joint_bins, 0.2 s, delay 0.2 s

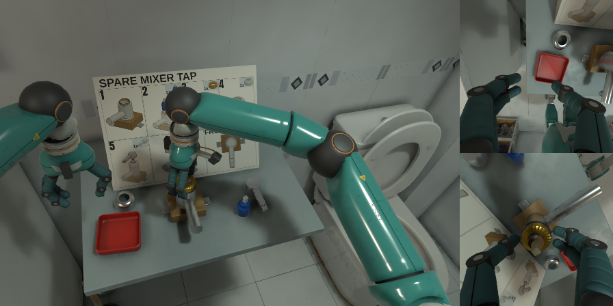R joints 134 33 -78 67 104 -97 -80, 559 31 951, 1 -1 -100, -82 58 -1, 53, tips 0 -36 145, 12 34 146, -12 35 146. L joints 150 75 -104 90 -62 94 -49, 535 253 1008, 0 1 -100, -1 -100 -1, 49, tips 0 33 145, 12 -32 146, -12 -33 146. Torso joints 348. Camera 77 139 1583, 63 -28 -73, -32 -94 9

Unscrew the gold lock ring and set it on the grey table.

132 128 118 127 135 133 209 107 128 128 128 128 128 128 128 128 128 127 128 128 129 128 127 128 99 128 128 128 128 128 128 128 128 128 130
